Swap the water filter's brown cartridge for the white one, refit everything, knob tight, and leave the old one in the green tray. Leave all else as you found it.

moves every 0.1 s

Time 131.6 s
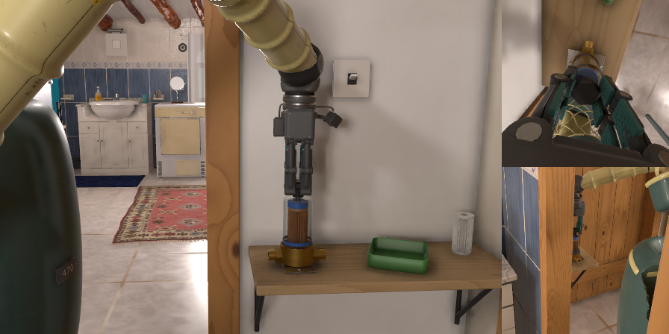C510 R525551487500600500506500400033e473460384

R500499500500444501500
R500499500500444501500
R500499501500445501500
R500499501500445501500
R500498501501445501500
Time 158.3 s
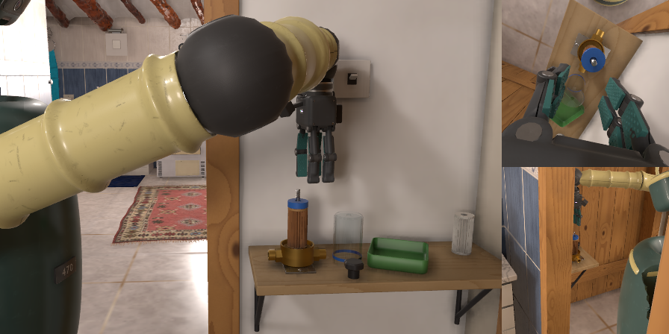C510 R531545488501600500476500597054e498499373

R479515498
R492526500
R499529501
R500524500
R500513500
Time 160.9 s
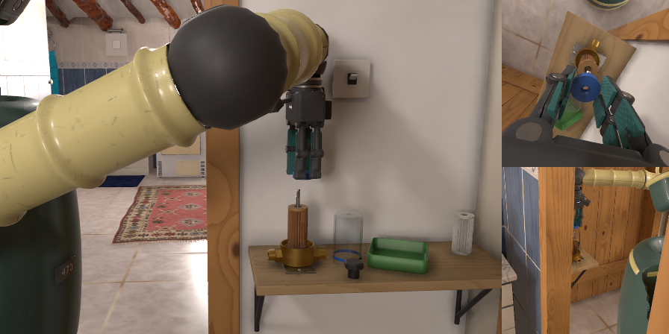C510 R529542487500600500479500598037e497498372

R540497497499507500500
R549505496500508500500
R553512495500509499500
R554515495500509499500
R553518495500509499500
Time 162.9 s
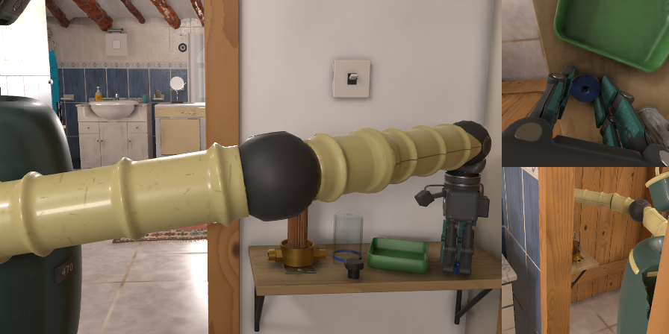C510 R603588481500600500528500596037e510531405

hold
R500500500
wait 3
R500500500500500500516
hold
hold
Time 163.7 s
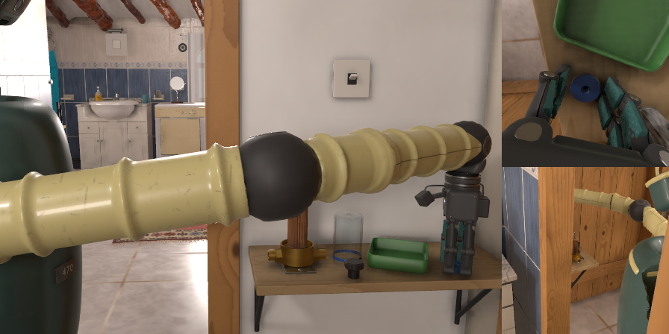C510 R603588481500600500528500596054e510531405

hold
hold
hold
R500490500
R498478500500499500500
R490466501500496500500
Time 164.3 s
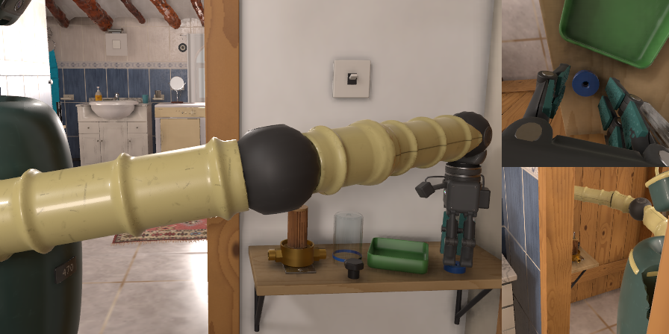C510 R602582481500600500527500596053e509528405

R480460502500494500500
R469461503500492500500
R460465504500491500500
R454468504500491500500
R451471504500491501500
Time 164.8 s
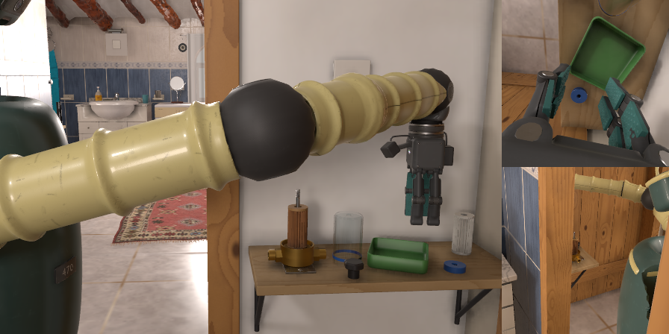C510 R582562482501600500512500599053e506515392

R450473505500490501500
R450475505500490501500
R449478505500491502500
R447479505500491502500
R447481506500491501500
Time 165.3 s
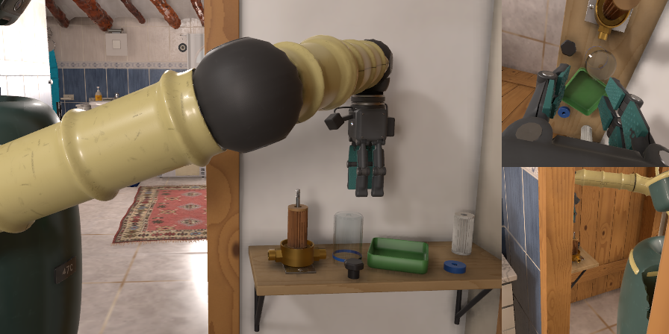C510 R554550485501600500494500600053e501504379

R447482506500491501500
R446486505500491502500
R447491505500491502500
R456499505500492501500
R468508504500494501500
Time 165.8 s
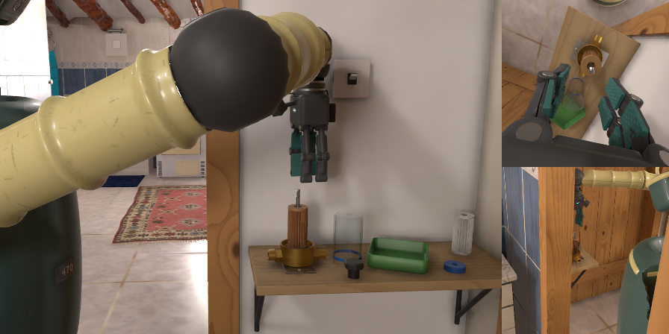C510 R528545487502600500478500598053e497498372

R483522502500496502500
R495532501
R500537500500500501500
R500537501
R499532500
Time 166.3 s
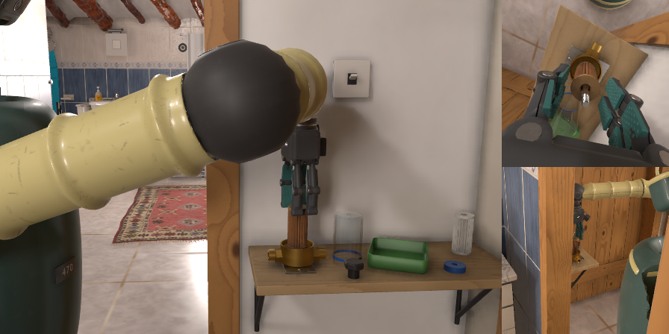C510 R526563487500600500476500597053e500506371

R500524500
R499513500
R500504500
hold
hold
R500500500500500500460
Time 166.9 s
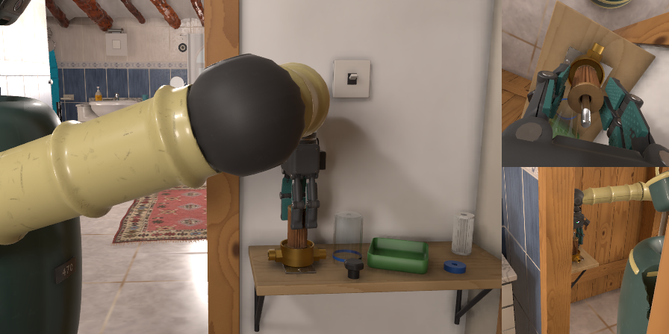C510 R526568487500600500476500597053e501509370

R500500501500500500460
R500500501500500500460
R500500500500500500490
R500500500500500500490
R500500500500500500490
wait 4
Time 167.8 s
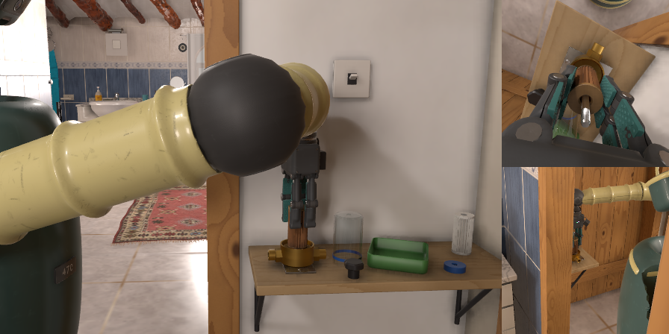C510 R526568487500600500476500597036e501509370

R500490500
R500479500
R499469500
R499466501
R500464500
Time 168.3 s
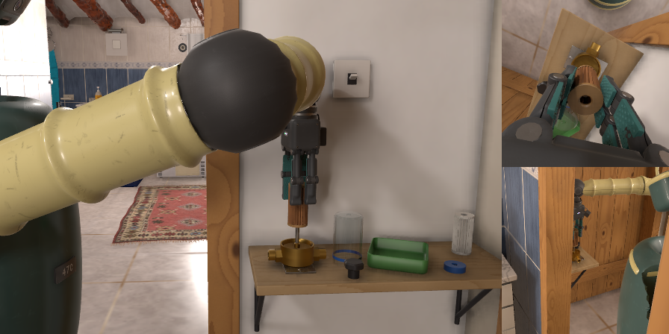C510 R526554487500600500476500597036e499503371

R500464500
R500464500
R500465501
R500466501
R503468501
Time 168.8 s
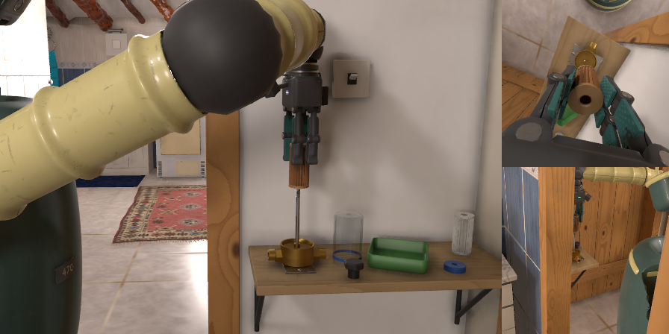C510 R526534487500600500476500597036e495494373

R515478501
R529489502
R541501502
R548509502
R549516503
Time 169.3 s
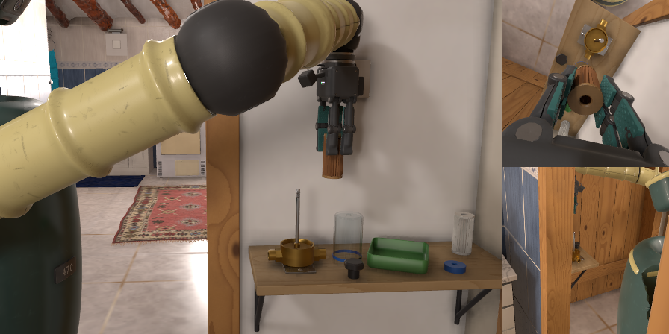C510 R545532488499600500476500597036e497495380

R549522503
R547526503
R544528502
R541532502
R538537502
